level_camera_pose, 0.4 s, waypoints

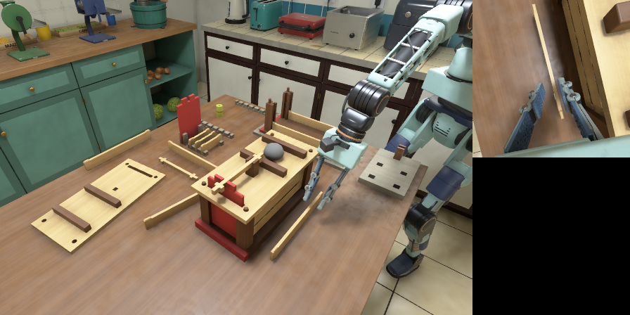R 215 550 561, -30 94 -16, -77 -14 62, 30. Base. Camera 625, 0 60 80, 100 0 0
R554638390470594484423486562030 B500500500

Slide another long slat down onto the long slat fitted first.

R553648391
